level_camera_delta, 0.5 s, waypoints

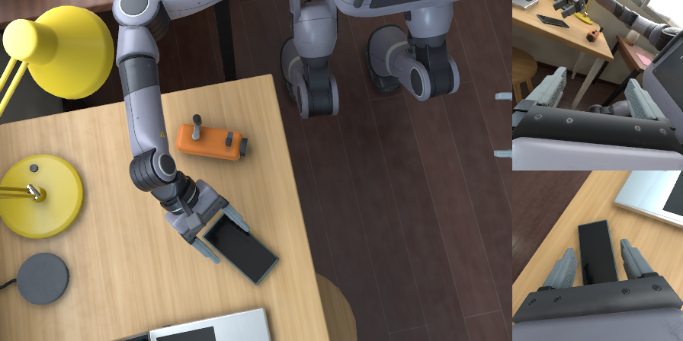R -55 1045 87, 56 65 -50, -67 1 -74, 70. L 452 986 293, -99 17 4, -1 -28 96, 94. Camera 1105, 0 98 21, 100 0 0

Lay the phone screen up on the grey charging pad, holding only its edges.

R503506501500500500524 L500500500
